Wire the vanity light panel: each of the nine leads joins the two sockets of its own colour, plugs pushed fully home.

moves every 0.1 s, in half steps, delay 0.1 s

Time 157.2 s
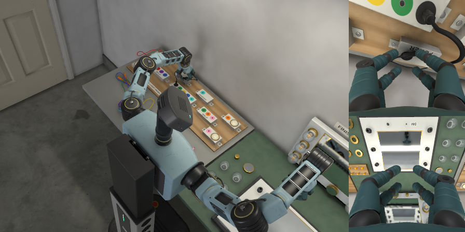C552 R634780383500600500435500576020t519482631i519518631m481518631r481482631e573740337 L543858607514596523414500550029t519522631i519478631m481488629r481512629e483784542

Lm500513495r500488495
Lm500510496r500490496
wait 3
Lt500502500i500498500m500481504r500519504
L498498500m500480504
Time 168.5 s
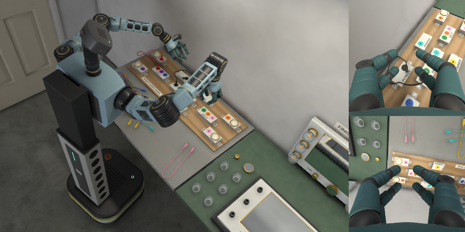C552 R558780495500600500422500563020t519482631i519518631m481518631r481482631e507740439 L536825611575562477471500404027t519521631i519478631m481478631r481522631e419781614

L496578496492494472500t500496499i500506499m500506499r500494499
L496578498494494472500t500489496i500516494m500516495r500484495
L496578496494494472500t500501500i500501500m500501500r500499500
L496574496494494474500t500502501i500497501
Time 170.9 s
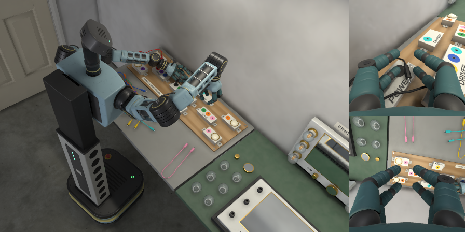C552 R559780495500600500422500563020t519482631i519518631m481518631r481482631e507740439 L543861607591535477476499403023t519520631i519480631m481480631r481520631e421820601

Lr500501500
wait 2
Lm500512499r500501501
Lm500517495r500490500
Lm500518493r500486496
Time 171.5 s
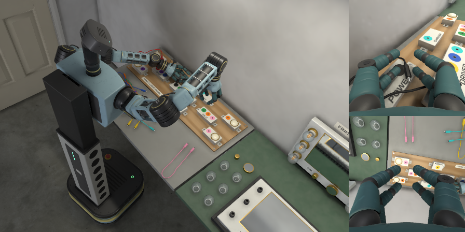C552 R558780495500600500422500563020t519482631i519518631m481518631r481482631e507740439 L543861607591535477476499403023t519520631i519480631m481484630r481519631e421820600

L498498498m500517492r500487496
Lm500516491
Lm500516491
hold
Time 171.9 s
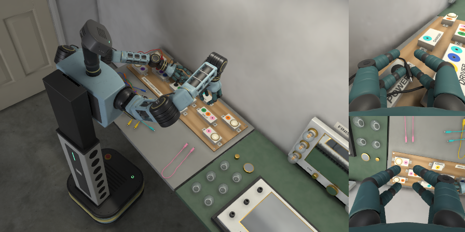C552 R558780494500600500422500563020t519482631i519518631m481518631r481482631e507740439 L543861606591535477476500403023t519520631i519480631m481492628r481515631e421820600

Lm500514492r500488496
hold
Lm500513493
hold
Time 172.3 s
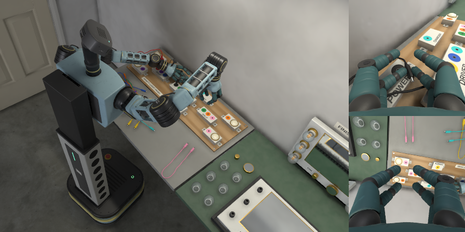C552 R558780494500600500422500563020t519482631i519518631m481518631r481482631e507740439 L543861607591535477476500403023t519520631i519480631m481493627r481516631e421820600

hold
hold
hold
L500498500
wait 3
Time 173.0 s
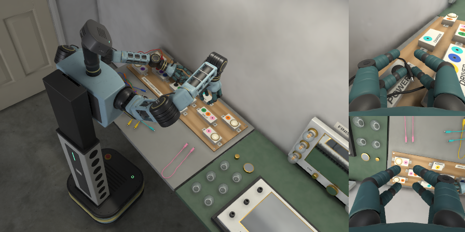C552 R558780494500600500422500563020t519482631i519518631m481518631r481482631e507740439 L543861607591535477476500403023t519520631i519480631m481493627r481516631e422820600

hold
Lm500514494r500483493
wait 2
Lr500483493
hold
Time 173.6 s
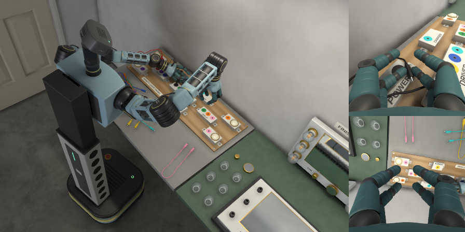C552 R558780494500600500422500563020t519482631i519518631m481518631r481482631e507740439 L543861607591535477476500403023t519520631i519480631m481493628r481516631e422820600

Lm500515492
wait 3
L496490498e500492506
L496480498e496486514
L498460498e492476522
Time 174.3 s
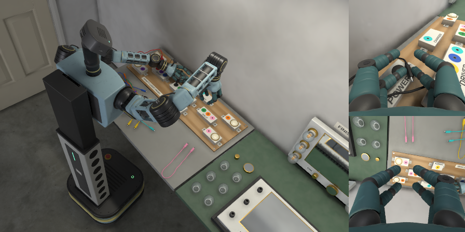C552 R558780494500600500422500563020t519482631i519518631m481518631r481482631e507740439 L543861607591535477476500403023t519520631i519480631m481493628r481516631e421820600

L498444498e490466530
L498420500e488452538
L496402498e489434544
L492390496500502500500e485422546
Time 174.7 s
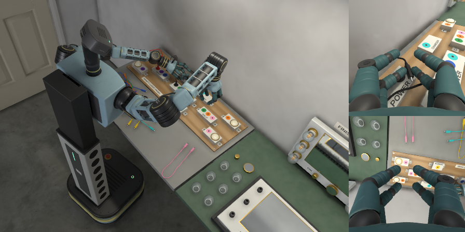C552 R559780495500600500422500563020t519482631i519518631m481518631r481482631e507740439 L543853607591535478476500403023t519520631i519480631m481493628r481516631e420815606

L484386492500504500500e483416544
L470392484500510500500e472418542
L456400475500514500500e460428538
L436422461500520500500
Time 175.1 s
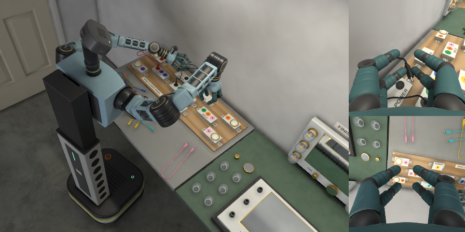C552 R559780494500600500422500563020t519482631i519518631m481518631r481482631e507740439 L540832605591535475473500404023t519520631i519480631m481493628r481516631e414797615

L419444451500524502500
L407470445500528502500
L401490441500532502500
L399506439500532500500
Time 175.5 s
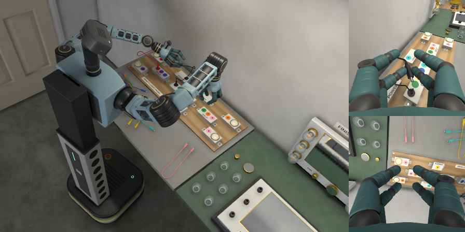C552 R558780494500600500422500563020t519482631i519518631m481518631r481482631e507740439 L529823598587536466463500407023t519520631i519480631m481493628r481516631e405793620

L399514439500532500500e430526511
L399518441500532500500e436524507
L399518441500532502500
L401520439500532502500
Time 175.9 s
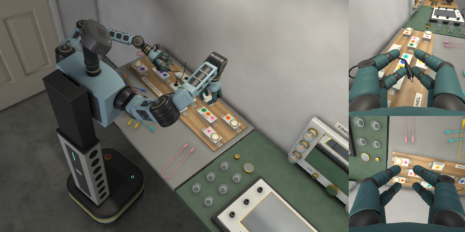C552 R558780495500600500422500563020t519482631i519518631m481518631r481482631e507740439 L512825587579536451447500415023t519520631i519480631m481493628r481516631e393796622

L403518441500532502500
L411518447500530500500
L423514455502526500500
L444510467502518500500
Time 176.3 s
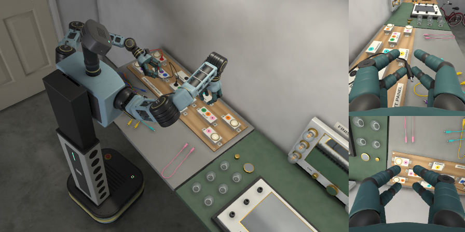C552 R558780494500600500422500563020t519482631i519518631m481518631r481482631e507740439 L496828577569537438434500425023t519520631i519480631m481493628r481516631e382799622

L462506478500512500500
L480504488500508500500
L490502494
hold
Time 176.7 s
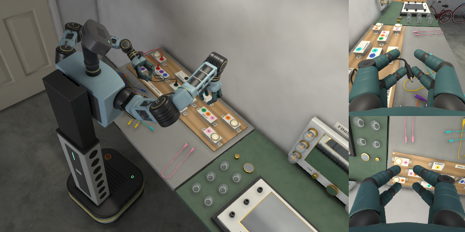C552 R558780495500600500422500563020t519482631i519518631m481518631r481482631e507740439 L488830572564537433427500431023t519520631i519480631m481493628r481516631e378800622

hold
hold
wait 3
B499500506
B497499518
